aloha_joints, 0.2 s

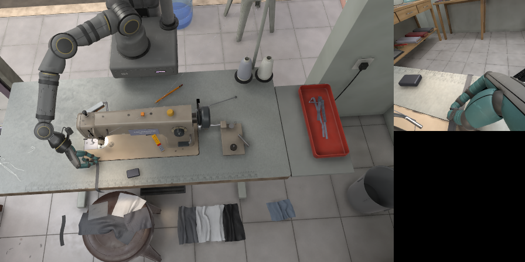R joints 59 77 43 62 8 53 -26, 552 -156 795, -15 75 -64, 97 -1 -25, 0, tips 12 33 104, 14 46 105, 6 37 57. Torso joints 518. Base. Camera 990 253 1942, -43 0 -91, 5 100 -2
[1.031, 1.342, 0.759, 1.078, 0.133, 0.928, -0.451, 0.00, 0.012, 0.033, 0.104, 0.014, 0.046, 0.105, 0.006, 0.037, 0.057, 0.518, 0.000, 0.000, 0.000]

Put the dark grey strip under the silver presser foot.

[0.998, 1.407, 0.750, 0.995, 0.137, 0.952, -0.451, 0.00, 0.013, 0.036, 0.103, 0.015, 0.043, 0.104, 0.005, 0.037, 0.056, 0.518, 0.000, 0.000, 0.000]
